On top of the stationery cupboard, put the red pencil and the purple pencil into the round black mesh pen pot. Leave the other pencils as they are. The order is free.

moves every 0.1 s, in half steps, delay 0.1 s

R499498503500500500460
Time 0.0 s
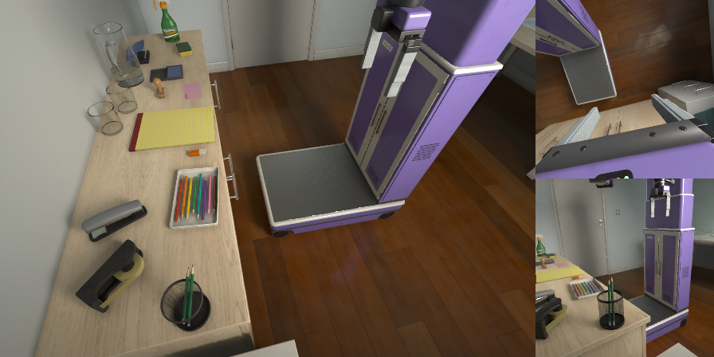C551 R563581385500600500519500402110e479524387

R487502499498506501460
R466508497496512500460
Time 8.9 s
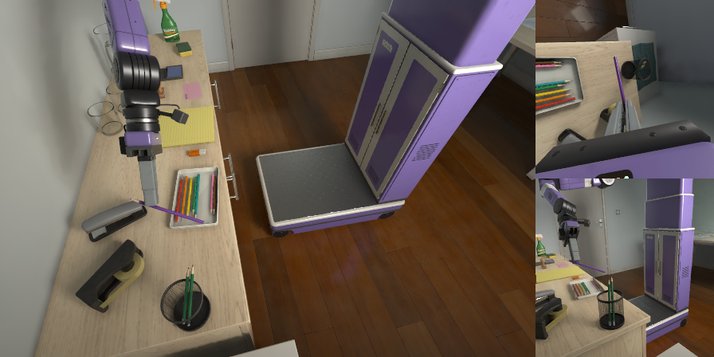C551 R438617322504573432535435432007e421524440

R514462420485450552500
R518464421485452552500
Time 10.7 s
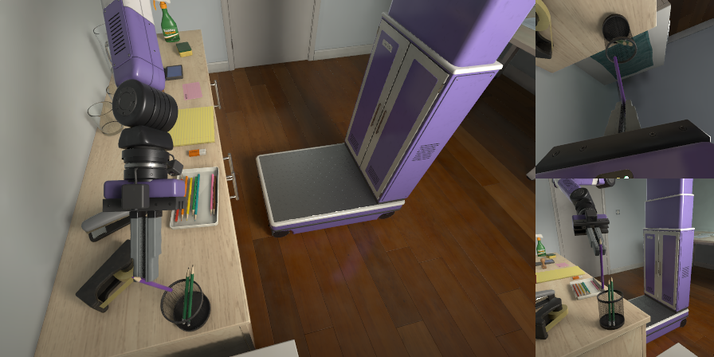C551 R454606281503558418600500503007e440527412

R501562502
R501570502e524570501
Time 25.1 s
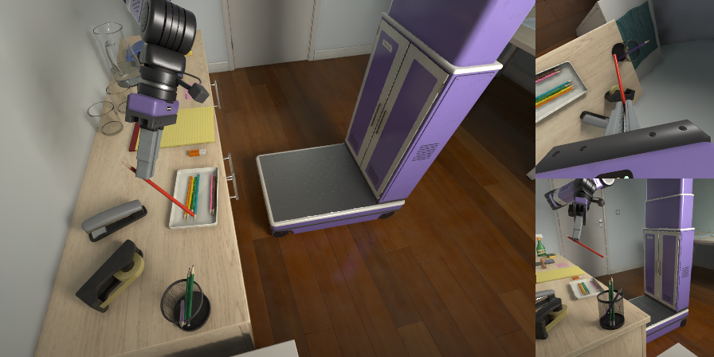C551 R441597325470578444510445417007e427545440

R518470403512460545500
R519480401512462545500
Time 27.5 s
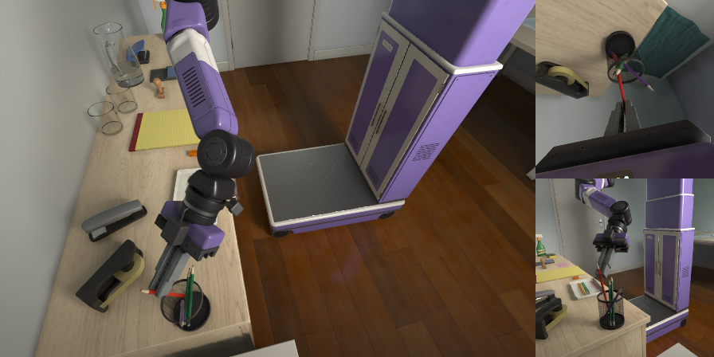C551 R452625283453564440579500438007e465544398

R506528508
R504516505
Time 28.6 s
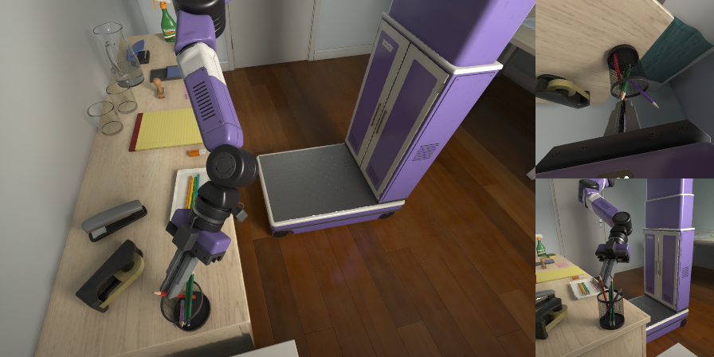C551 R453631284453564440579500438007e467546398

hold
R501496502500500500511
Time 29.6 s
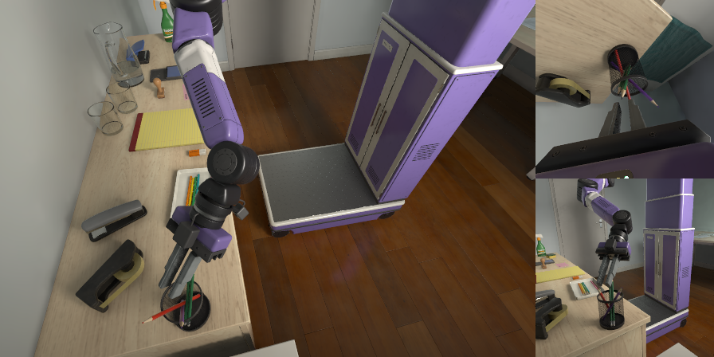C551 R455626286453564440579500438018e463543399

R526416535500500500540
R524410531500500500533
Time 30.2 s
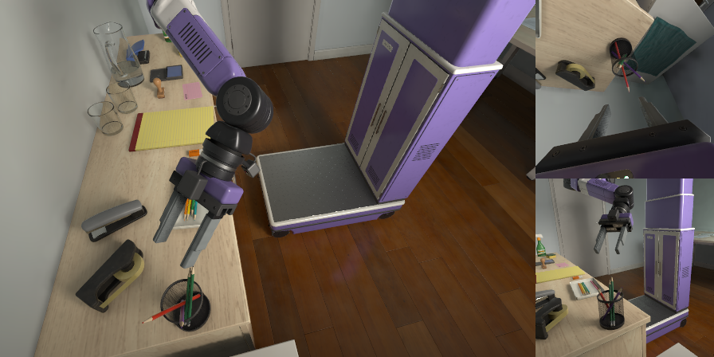C551 R461604294453564440579500438060e451529403

hold
hold
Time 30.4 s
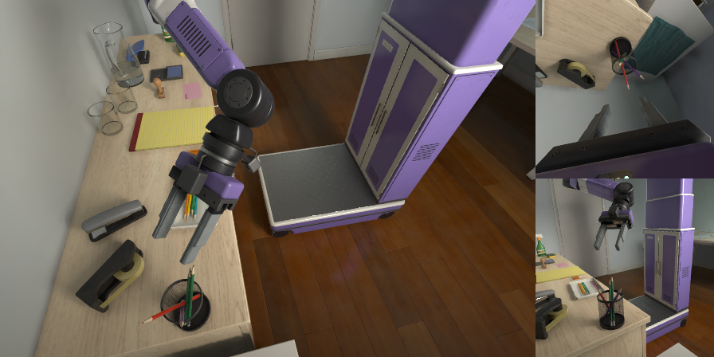C551 R461603294453564440579500438060e451528403

hold
hold
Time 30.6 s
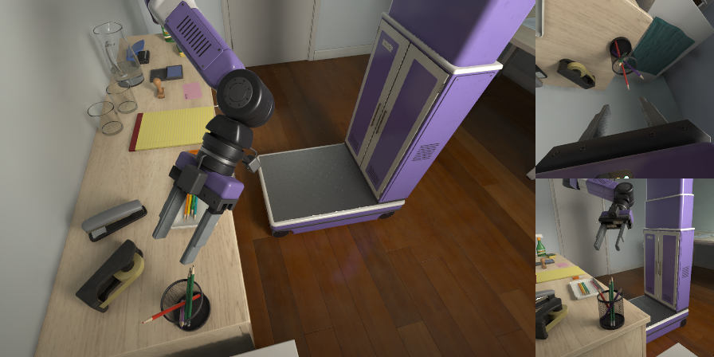C551 R461603294453564440579500438060e451528403

hold
hold
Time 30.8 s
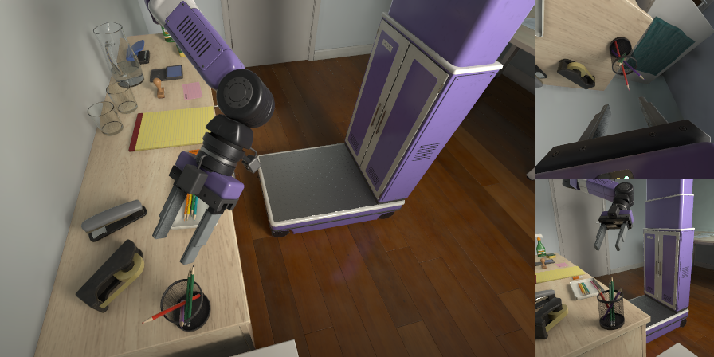C551 R461603294453564440579500438060e451528403

hold
hold
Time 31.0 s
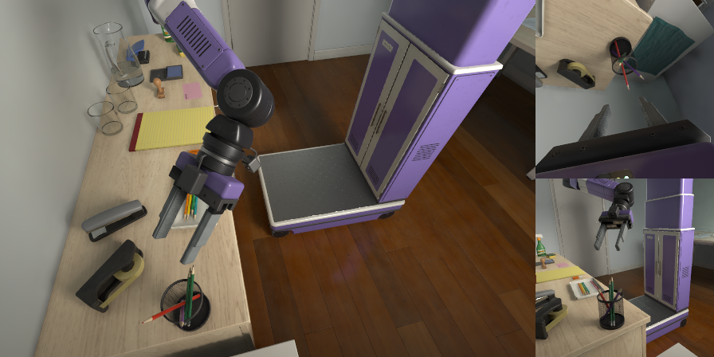C551 R461603294453564440579500438060e451528403

done
